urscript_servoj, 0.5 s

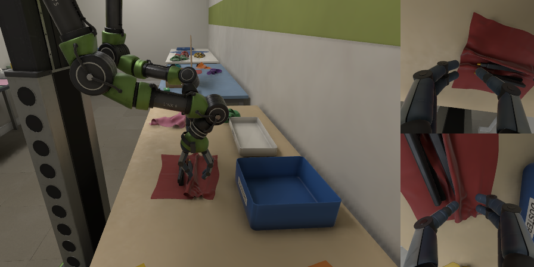R joints -20 10 67 10 -111 16, 424 -80 55, 7 1 -100, 99 8 7, 30, tips 0 -24 146, 12 23 147, -12 23 147. L joints -8 -17 100 38 -67 108, 366 119 92, 0 0 -100, 34 -94 0, 30, tips 0 24 146, 12 -23 147, -12 -23 147. Torso joints 803. Base. Camera 567 -796 524, -17 90 -40, 98 18 0
servoj([-0.3464, 0.1663, 1.1651, 0.1712, -1.9360, 0.2715]) # right
rq_move(194) # right
set_thumb([0.000, -0.024, 0.146]) # right
set_index([0.012, 0.023, 0.147]) # right
set_middle([-0.012, 0.023, 0.147]) # right
servoj([-0.1344, -0.2936, 1.7431, 0.6691, -1.1712, 1.8767]) # left
rq_move(194) # left
set_thumb([0.000, 0.024, 0.146]) # left
set_index([0.012, -0.023, 0.147]) # left
set_middle([-0.012, -0.023, 0.147]) # left
set_torso([0.803])
set_base([0.000, 0.000, 0.0000])

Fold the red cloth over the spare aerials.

servoj([-0.3252, 0.1142, 1.2385, 0.2712, -1.9303, 0.4239]) # right
rq_move(193) # right
servoj([-0.1318, -0.2430, 1.6887, 0.6829, -1.2104, 1.8206]) # left
rq_move(232) # left
set_thumb([0.000, 0.011, 0.143]) # left
set_index([0.012, -0.012, 0.145]) # left
set_middle([-0.012, -0.011, 0.145]) # left
